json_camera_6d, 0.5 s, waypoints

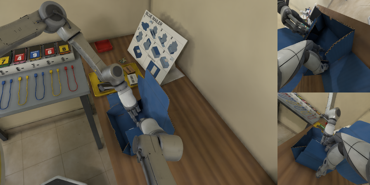R 24 182 782, -6 50 86, -34 -82 46, 88, tips 9 -10 133, 24 106 137, 6 83 136, -11 77 131. L -30 99 960, 27 53 81, -44 -68 59, 28, tips 16 -35 133, 27 -110 136, 6 -49 123, -11 -44 121. Base. Camera 795, -1 -68 -74
{"right": {"position": [0.024, 0.182, 0.782], "rotation": [-0.940, 0.265, -0.216, -0.337, -0.823, 0.457], "gripper": 0.088, "thumb": [0.009, -0.010, 0.133], "index": [0.024, 0.106, 0.137], "middle": [0.006, 0.083, 0.136], "ring": [-0.011, 0.077, 0.131]}, "left": {"position": [-0.030, 0.099, 0.960], "rotation": [-0.858, 0.511, -0.047, -0.437, -0.680, 0.588], "gripper": 0.028, "thumb": [0.016, -0.035, 0.133], "index": [0.027, -0.110, 0.136], "middle": [0.006, -0.049, 0.123], "ring": [-0.011, -0.044, 0.121]}, "base": [0.000, 0.000, 0.000]}

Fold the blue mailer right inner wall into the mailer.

{"right": {"position": [0.014, 0.186, 0.789], "rotation": [-0.977, 0.154, -0.149, -0.207, -0.852, 0.481], "gripper": 0.088, "thumb": [0.009, -0.009, 0.133], "index": [0.025, 0.112, 0.135], "middle": [0.006, 0.078, 0.136], "ring": [-0.011, 0.077, 0.131]}, "left": {"position": [-0.030, 0.102, 0.965], "rotation": [-0.857, 0.513, -0.045, -0.443, -0.692, 0.569], "gripper": 0.013, "thumb": [0.023, -0.067, 0.118], "index": [0.030, -0.109, 0.136], "middle": [0.003, -0.034, 0.113], "ring": [-0.012, -0.034, 0.113]}, "base": [0.000, 0.000, 0.000]}
